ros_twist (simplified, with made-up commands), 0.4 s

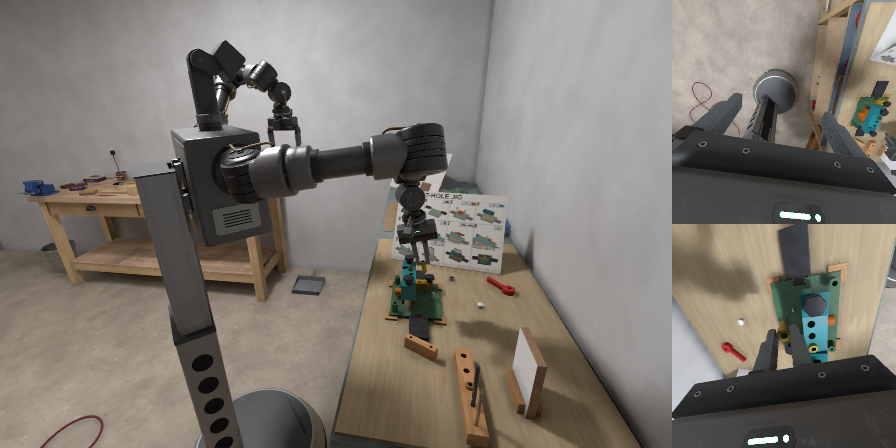R 536 -338 198, 15 -14 -98, -76 62 -21, 18. L 359 260 488, 1 0 -100, 57 -82 0, 110. Base. Camera -112 -998 691, 44 82 -37, 87 -49 -5

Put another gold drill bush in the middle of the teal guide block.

right_twist: {linear: {x: -0.007, y: 0.132, z: -0.015}, angular: {x: -0.13, y: -0.01, z: 0.37}}
right_gripper: {position: 0.000}
left_twist: {linear: {x: 0.000, y: 0.000, z: 0.000}, angular: {x: 0.00, y: 0.00, z: 0.00}}
left_gripper: {position: 0.110}
cmd_vel: {linear: {x: 0.000, y: 0.000}, angular: {z: 0.000}}
